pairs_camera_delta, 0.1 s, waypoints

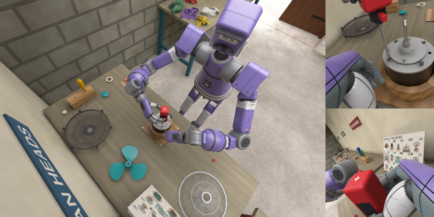R 1 38 840, 83 35 43, -9 85 -52, 36, tips 15 19 124, 21 70 125, 4 71 125, -12 72 122. L 61 170 958, 3 25 97, 99 9 -5, 46, tips 15 -16 124, 24 -77 126, 6 -77 126, -10 -40 66. Base. Camera 1040, 8 -50 -86

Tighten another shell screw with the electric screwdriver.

R: position x=+2 y=+5 z=+4 grip=-15 thumb thumb_x=+4 thumb_y=+33 thumb_z=-10 index index_x=-1 index_y=-18 index_z=-6 middle middle_x=+0 middle_y=-10 middle_z=-3 ring ring_x=+0 ring_y=-4 ring_z=-1 | L: position x=+0 y=+0 z=+1 rotation rx=+0.0 ry=-0.3 rz=+0.1 grip=+1 thumb thumb_x=+0 thumb_y=+0 thumb_z=+0 index index_x=+0 index_y=+0 index_z=+0 middle middle_x=+0 middle_y=-1 middle_z=+0 ring ring_x=+0 ring_y=+0 ring_z=-2 | base forward=+0 left=+0 turn_left=+0.0
